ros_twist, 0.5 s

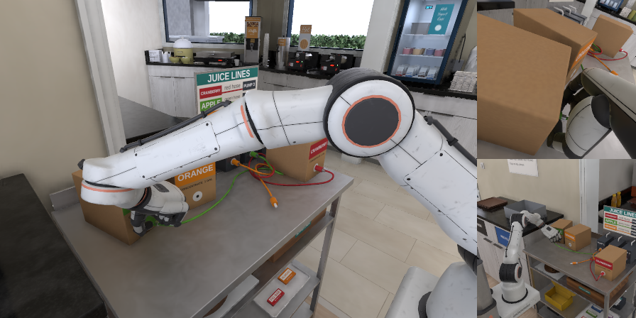R 721 262 28, 30 4 -95, 13 -99 0, 5, tips 21 49 153, 26 84 157, 9 65 88, -14 62 79, -32 59 72. Base. Camera 172 521 504, 62 -66 -44, -72 -69 2

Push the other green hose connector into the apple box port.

twist: {linear: {x: -0.012, y: -0.004, z: 0.011}, angular: {x: 0.00, y: 0.00, z: 0.00}}
gripper: {position: 0.015}
thumb: {thumb_x: 0.001, thumb_y: -0.014, thumb_z: 0.001}
index: {index_x: -0.002, index_y: 0.020, index_z: -0.003}
middle: {middle_x: 0.000, middle_y: -0.004, middle_z: 0.019}
ring: {ring_x: 0.000, ring_y: -0.002, ring_z: 0.004}
little: {little_x: 0.001, little_y: -0.009, little_z: 0.008}
cmd_vel: {linear: {x: 0.001, y: 0.000}, angular: {z: 0.000}}
